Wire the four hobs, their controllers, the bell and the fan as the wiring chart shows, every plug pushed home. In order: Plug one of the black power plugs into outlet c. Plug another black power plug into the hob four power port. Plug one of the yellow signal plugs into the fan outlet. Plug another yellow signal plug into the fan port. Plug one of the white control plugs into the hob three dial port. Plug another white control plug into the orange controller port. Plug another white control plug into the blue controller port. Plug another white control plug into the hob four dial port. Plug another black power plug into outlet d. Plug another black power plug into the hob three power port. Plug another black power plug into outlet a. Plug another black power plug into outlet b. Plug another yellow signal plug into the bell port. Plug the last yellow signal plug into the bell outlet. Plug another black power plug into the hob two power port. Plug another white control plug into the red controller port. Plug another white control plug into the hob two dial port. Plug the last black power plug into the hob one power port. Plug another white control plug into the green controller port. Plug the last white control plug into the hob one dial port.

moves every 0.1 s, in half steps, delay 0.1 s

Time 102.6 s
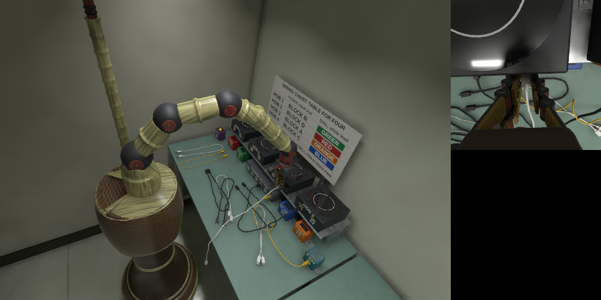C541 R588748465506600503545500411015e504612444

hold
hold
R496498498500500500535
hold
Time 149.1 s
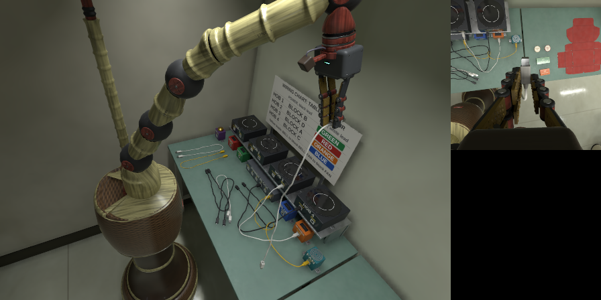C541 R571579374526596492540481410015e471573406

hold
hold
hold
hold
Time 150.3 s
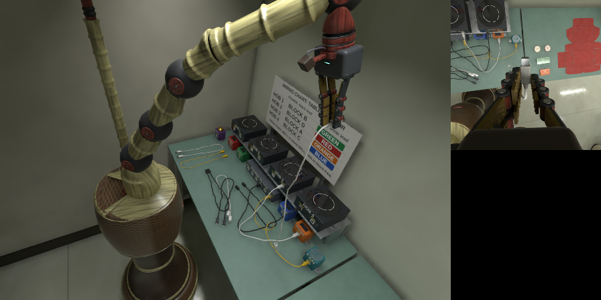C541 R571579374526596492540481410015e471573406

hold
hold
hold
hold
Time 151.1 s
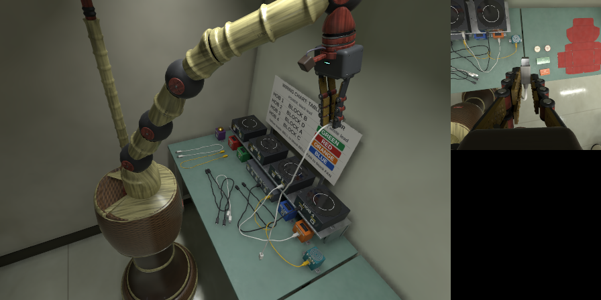C541 R571579374526596492540481410015e471573406

hold
hold
hold
hold
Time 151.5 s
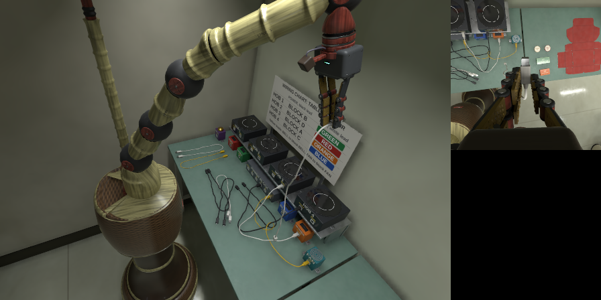C541 R571579374526596492540481410015e471573406

hold
hold
hold
hold
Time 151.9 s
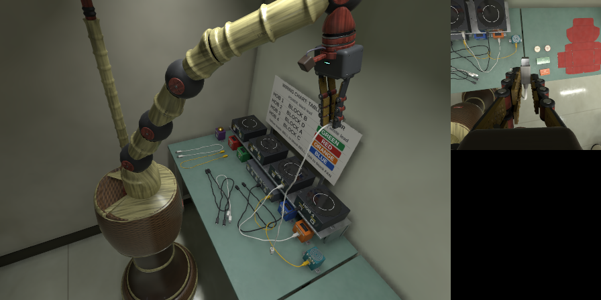C541 R571579374526596492540481410015e471573406

hold
hold
hold
hold
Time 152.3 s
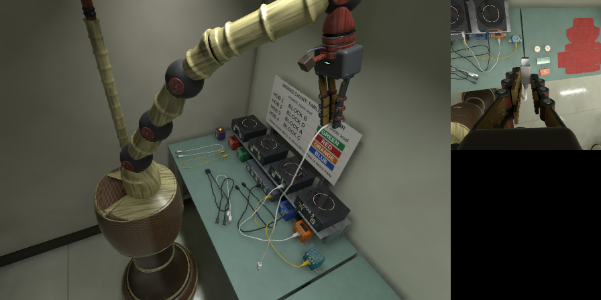C541 R571579374526596492540481410015e471573406

hold
hold
hold
hold
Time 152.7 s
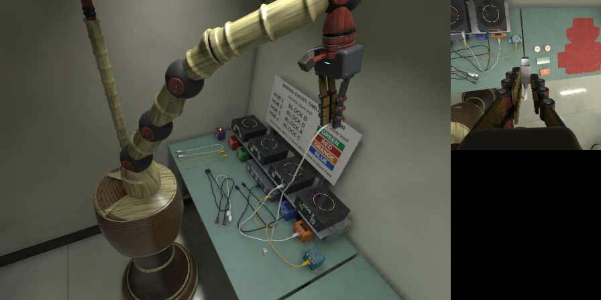C541 R571579374526596492540481410015e471573406

hold
hold
hold
hold
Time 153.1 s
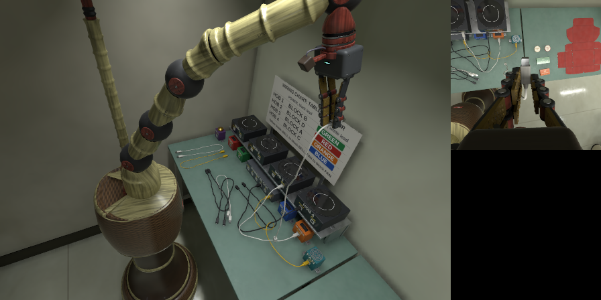C541 R571579374526596492540481410015e471573406

hold
hold
hold
R507496516500498498500
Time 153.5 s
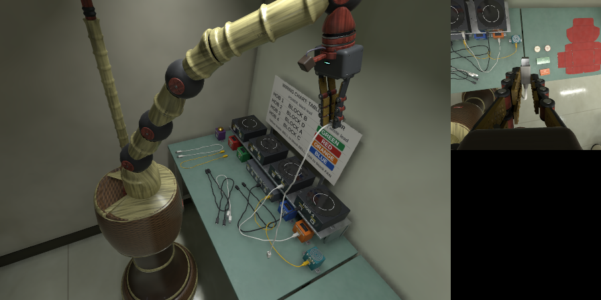C541 R571579374526596492540481410015e471573406

R520496529
R528498534500498498500
R530504534
R526520532502498500500
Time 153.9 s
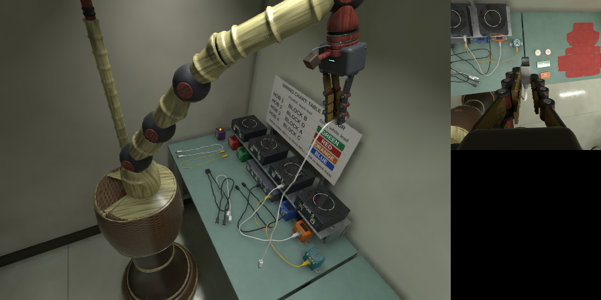C541 R578579380528596492541481411015e478577407

R522538531502498504500
R520546531504498506500
R520550531504498506500
R510552521503498508500
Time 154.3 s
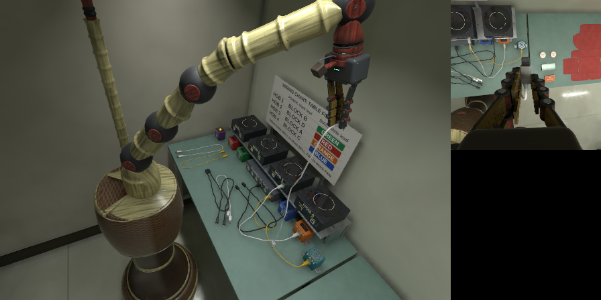C541 R583587386524597494543484411015e480578409

R493550515501498510500
R483548511503498510500
R483546511503498510500
R487556513503498510500
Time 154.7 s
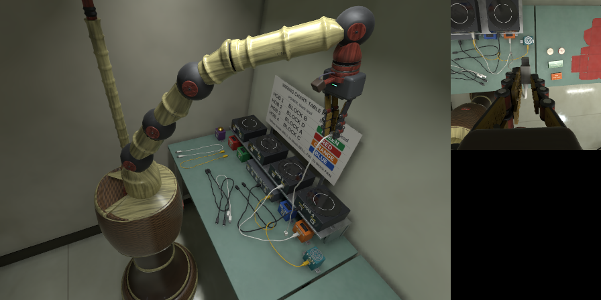C541 R582600389517599497545489411015e477575411

R491566517503498512500
R491576519503498512500
R487578515503498512500
R458582497501500512500
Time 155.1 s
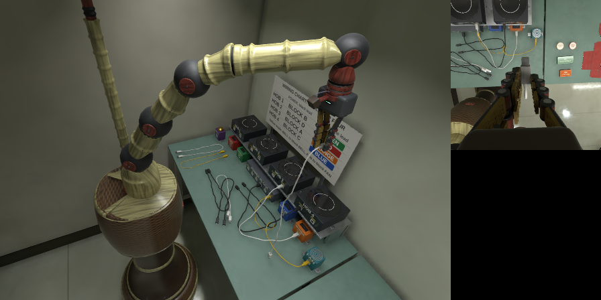C541 R581617392508600499547495412015e475575412

R428582479501500510500
R412584470503500508500
R414584472502500506500
R422586477
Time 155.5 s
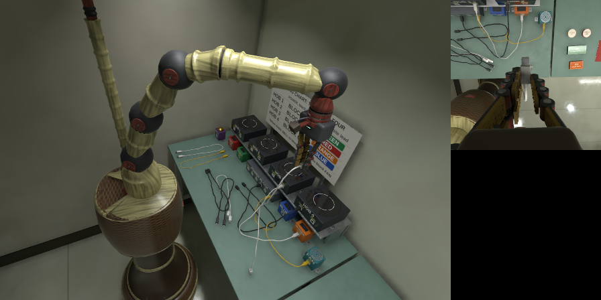C541 R565636386502600500547499412015e462568413

R428590481500500504500
R427590485
R423588489
R419584496
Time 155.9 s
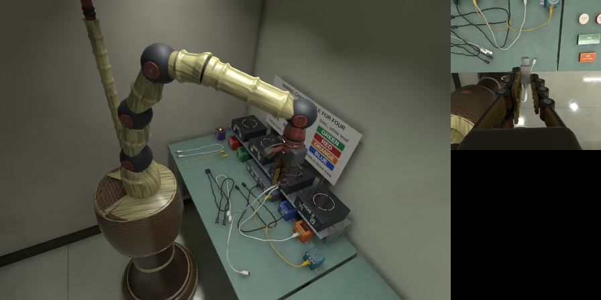C541 R550656383501600501547500412015e451565413

R418586504
R423586519
R430588533
R443588548500502500500
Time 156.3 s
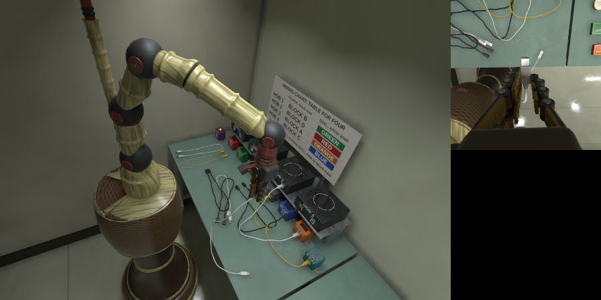C541 R536673385501600500547500412015e444564415

R454588561
R473588570
R489588575502500498500
R507588576
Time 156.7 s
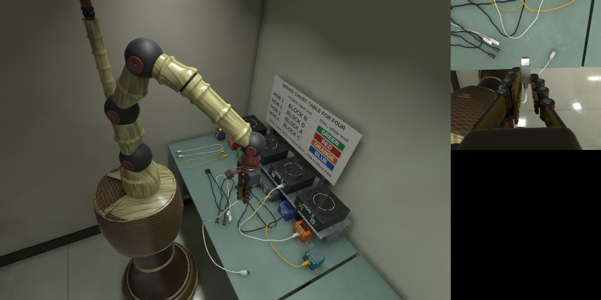C541 R528695400501600500546500411015e444565418

R523588573502502498500
R535588568504502498500
R544588563
R552590557502500496500
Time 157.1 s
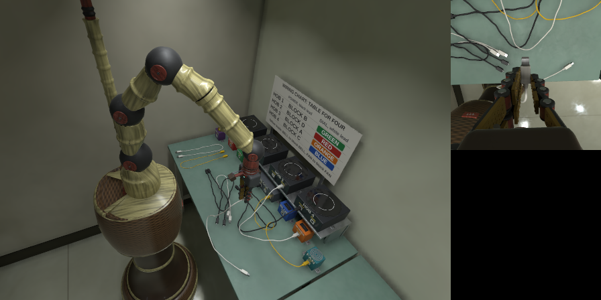C541 R535715415501600501545500411015e459572420

R556590550502500496500
R557592544502502496500
R561592538502502496500
R562594532
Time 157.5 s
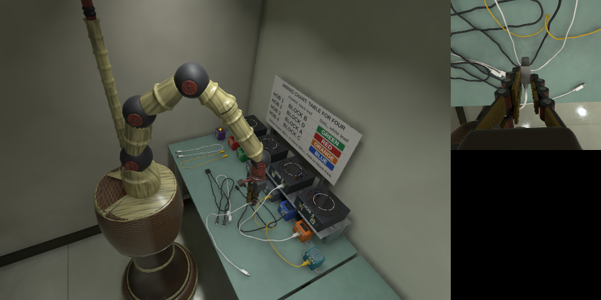C541 R548735424502600501544500410015e479585424

R564594528502500496500
R566594525
R564596522502500496500
R566596519
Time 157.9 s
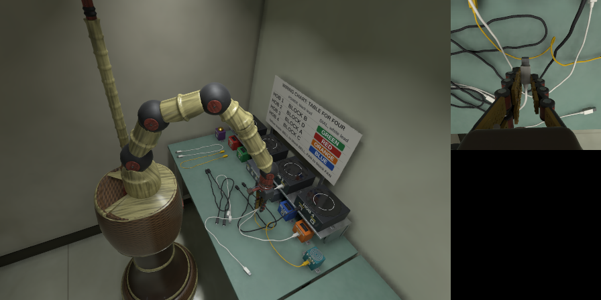C541 R561756430503600502544500410015e497603427

R566594519
R564588522
R562580522
R560554522
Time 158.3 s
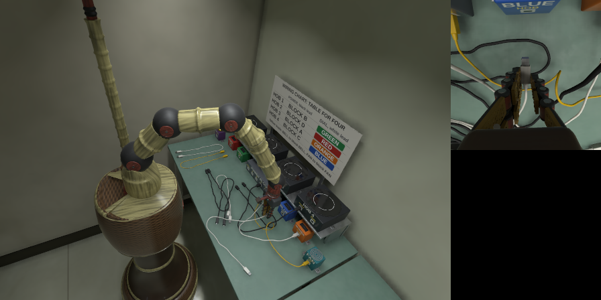C541 R575776435503600502545500410015e510622429

R556528520
R545506519
R531500514
R517496509
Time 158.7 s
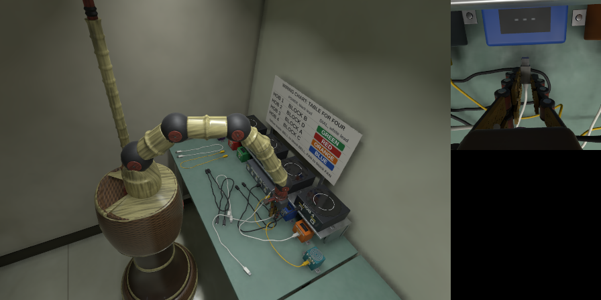C541 R584781438503600502545500410015e514629431

hold
hold
hold
hold
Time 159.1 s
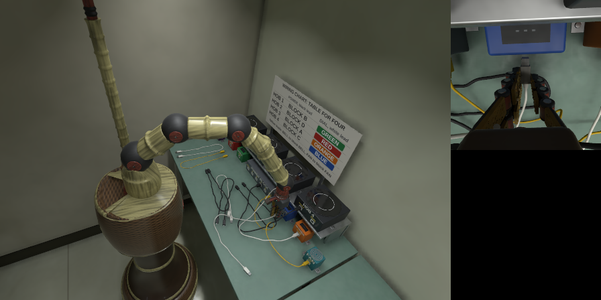C541 R586780439504600502545500410015e514631432

hold
R502496496
hold
hold
hold
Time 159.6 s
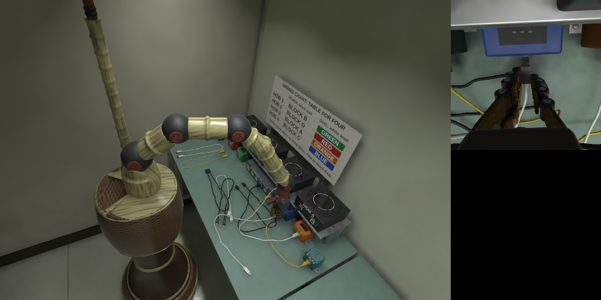C541 R586780438504600502544500410015e515631431

R502498504500498500500
R509498507498496502500
R515498509
R519496511
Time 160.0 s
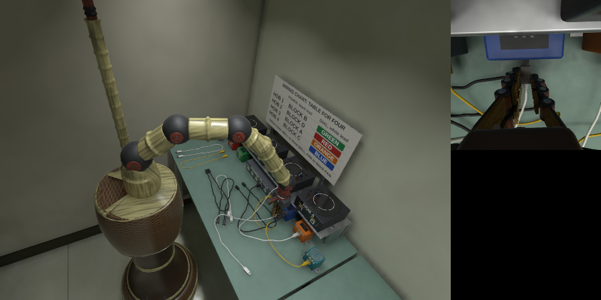C541 R588781439503600502546500411015e515632432

R513496507
hold
hold
hold
R513496507
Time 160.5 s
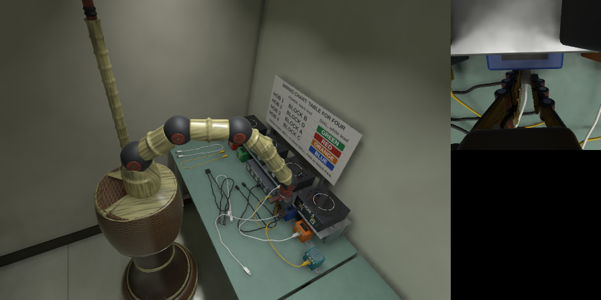C541 R590781440503600501546500411015e516634433

R521496511
R519496511
hold
hold
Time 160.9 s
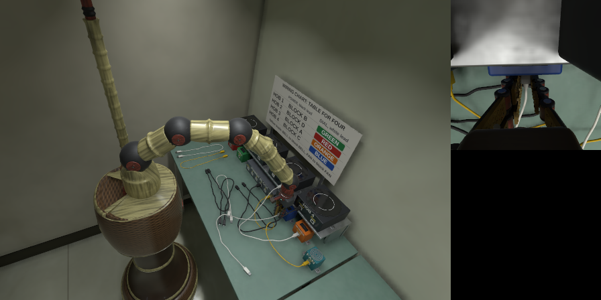C541 R591781441502600501546500411015e517636433

R502496502502500496500
R494496498
R494496496
hold
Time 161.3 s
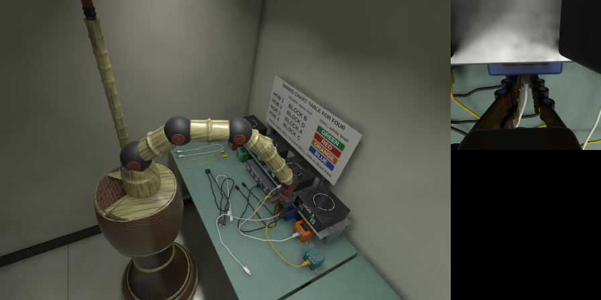C541 R591781441503600502546500411015e517635433

hold
R494496498500500500535
hold
hold
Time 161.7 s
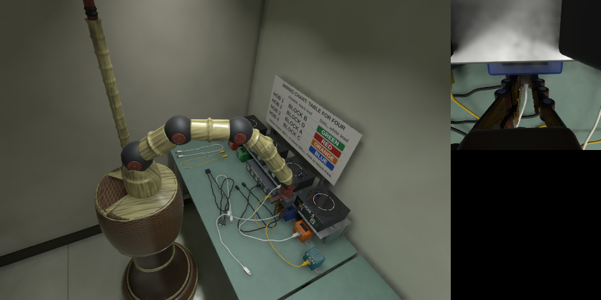C541 R591781441504600502546500411015e516634433

hold
hold
hold
hold
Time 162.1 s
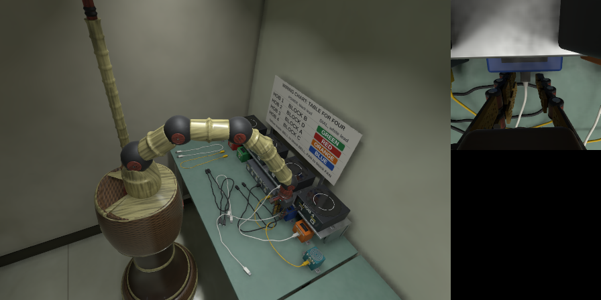C541 R591781440503600502546500411041e516634433

hold
R496486500
R496468500500502500500
R489446493500508500500
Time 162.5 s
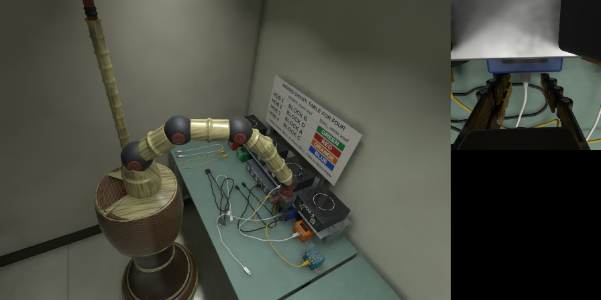C541 R590780441503600502546500411050e516632433

R474428478500516500500
R455424457500524500500
R440430440500534500500
R431446429500540502500
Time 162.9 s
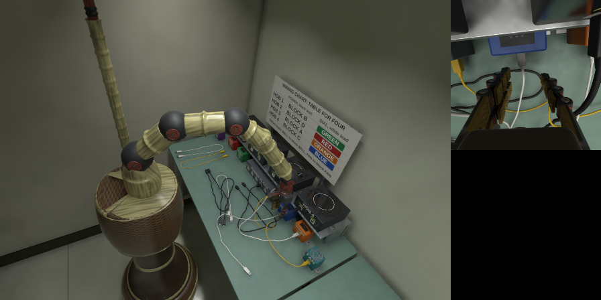C541 R584766434504600501533500406050e508617428

R430456423500544502500
R430468421500548502500
R430476419500550502500
R432484417498550500500
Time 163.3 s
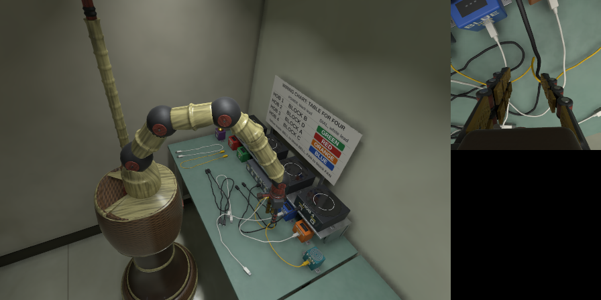C541 R572758420505600501505501400050e501607421

R432490417498550500500
R432496417500550502500
R436502414500550502500
R438508410498550500500
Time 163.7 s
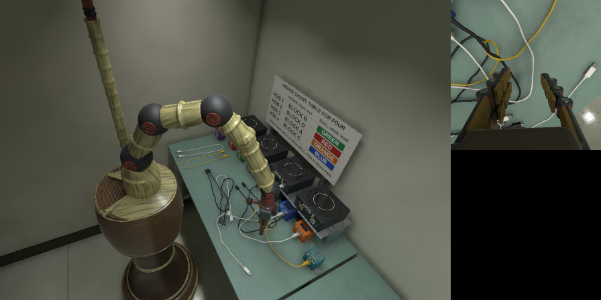C541 R556756400505600499464501407050e492601409

R440516410498548500500
R444524412498544500500
R450534411498538502500
R458542421498532502500
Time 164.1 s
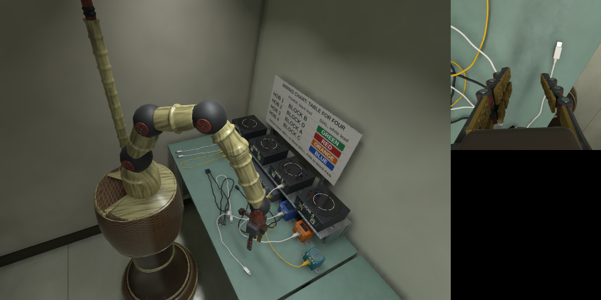C541 R544761381504600498434501425050e489602398

R473544436498524500500
R483540457498516500500
R492532474498510500500
R497522490
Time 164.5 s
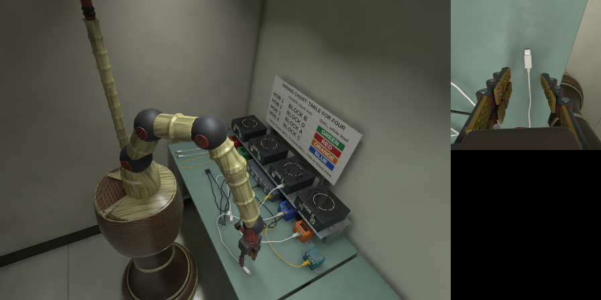C541 R539770368503600497423501436050e491609390

hold
R498498500498500498500
hold
hold
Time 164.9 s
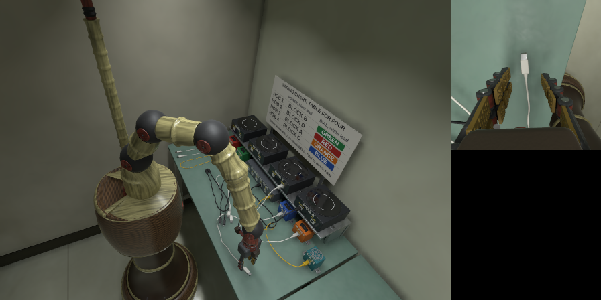C541 R539773367503600496422500437050e492610390

R500514500500496500480
R502534500500492500500
R500548500500492500500
R500550500
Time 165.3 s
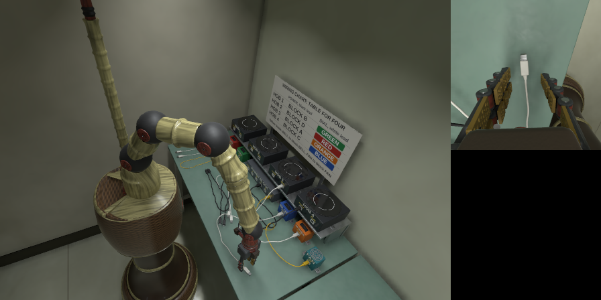C541 R539776367503600496424500435050e494613389

R498540502
R496526502
R496510502
hold
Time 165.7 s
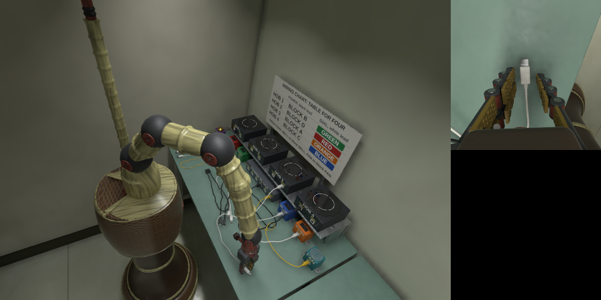C541 R540786367503600496425500434030e497621387

hold
R496500502500498500470
hold
hold
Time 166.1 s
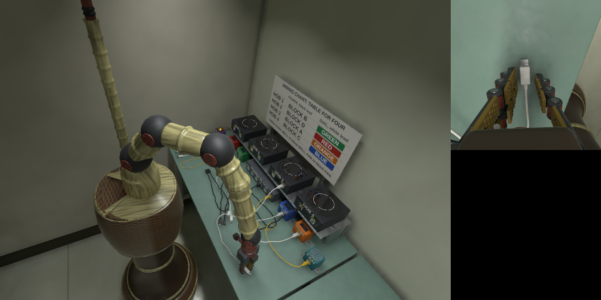C541 R540786367504600496425500434030e497621387

hold
hold
hold
hold
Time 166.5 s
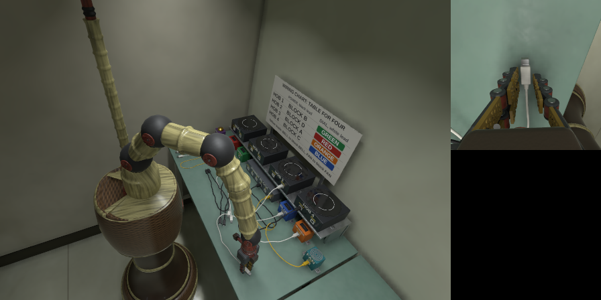C541 R540786367504600497425501433016e497621387

hold
hold
hold
R498488500
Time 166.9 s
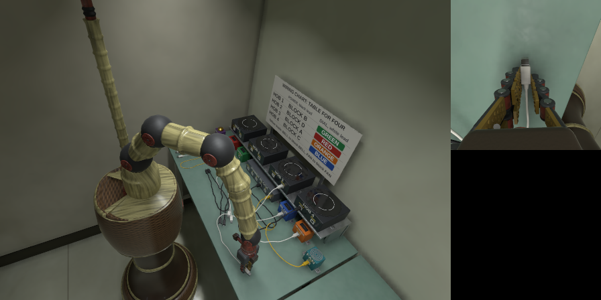C541 R539786367504600497425501433015e497621387

R498470500500498500500
R509444507500490500500
R523422516500480500500
R544414529500470500500
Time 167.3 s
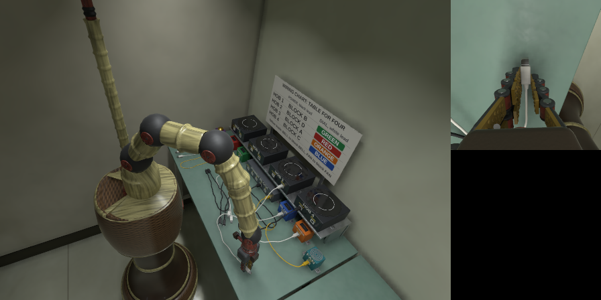C541 R541779368504600497429500430015e494614390

R563416540500460502500
R573426545500454502500
R581436546500450500500
R584444548500446500500
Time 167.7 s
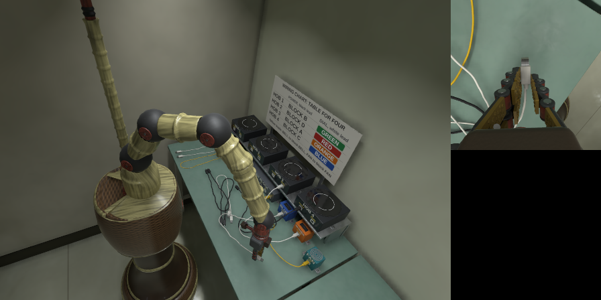C541 R554763376504600497453500412015e495607398

R584450548500444500500
R584458548502444498500
R586462550502446498500
R588468552502448498500
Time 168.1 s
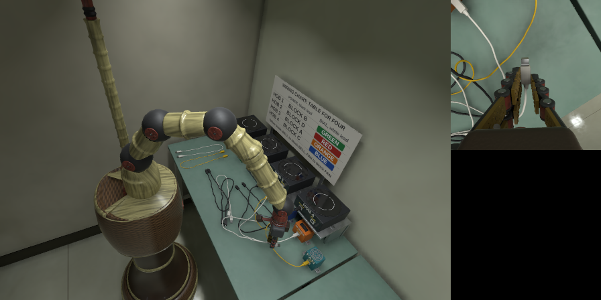C541 R573753386505600500492500400015e500608404

R592472552500448498500
R594478554500452500500
R594482554500456498500
R588488548500464498500
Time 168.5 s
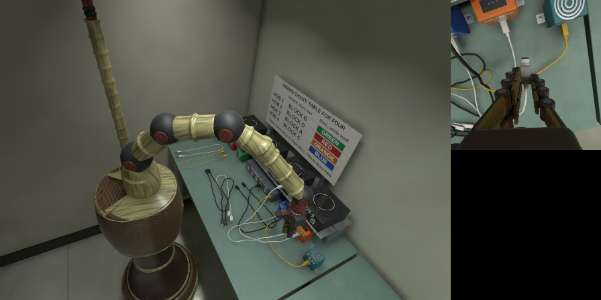C541 R591749396504600501525500403015e506614409

R575492541500474498500
R558494532502486498500
R540496523
R523496514
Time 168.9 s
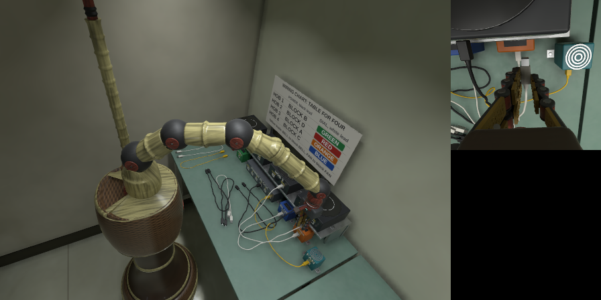C541 R609748405503600502544501410015e515626413

R506496506500500498500
hold
hold
hold
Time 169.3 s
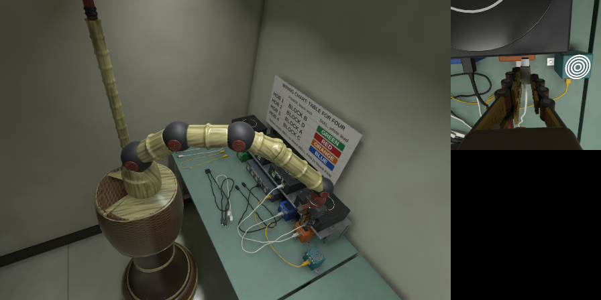C541 R611748406504600503544501410015e516627414

hold
R498496502
hold
hold
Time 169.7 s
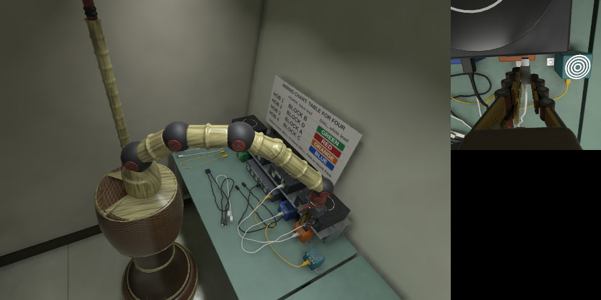C541 R611748406504600503544501410015e516627414

R496496502
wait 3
R502496504500498498500
R506496506
R515496509498498498500
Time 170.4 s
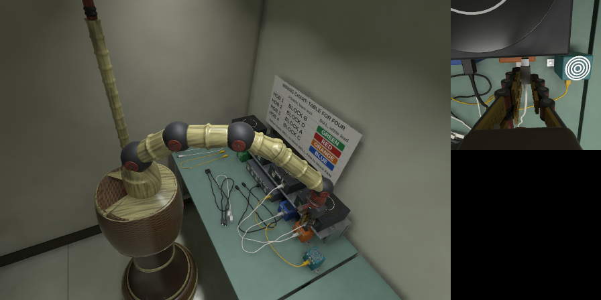C541 R612748407505600503545500411015e516627414

R517496513
R511496511
hold
hold
